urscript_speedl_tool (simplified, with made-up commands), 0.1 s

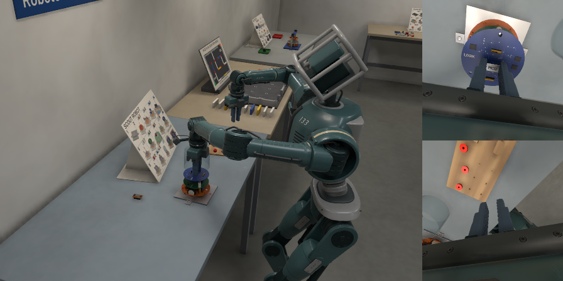R 147 797 1702, 1 100 0, 86 -1 51, 16. L -27 860 1327, 1 100 0, 34 0 94, 21. Base. Camera 1819, 2 48 88, 100 -4 0

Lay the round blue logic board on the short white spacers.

right: speedl(in_tool([0.000, 0.000, 0.000, 0.00, 0.00, 0.00]), a=5)
right: rq_move(218)
left: speedl(in_tool([0.000, 0.000, 0.012, 0.00, 0.00, 0.00]), a=5)
left: rq_move(255)
set_base([0.000, 0.000, 0.00])
